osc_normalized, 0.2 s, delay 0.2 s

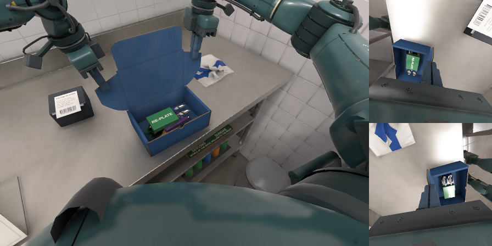R 578 -281 206, -3 17 -98, -99 -11 1, 2. L 531 17 206, 3 -16 -99, 98 18 0, 2. Base. Head -24 51. Camera 99 -31 508, 57 -26 -78, -41 -91 0

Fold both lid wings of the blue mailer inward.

[-0.071, 0.015, 0.000, -0.001, -0.005, -0.465, 0.94, -0.067, -0.040, 0.000, 0.001, -0.002, 0.465, 0.93, 0.000, 0.000, 0.000, 0.000, 0.000]
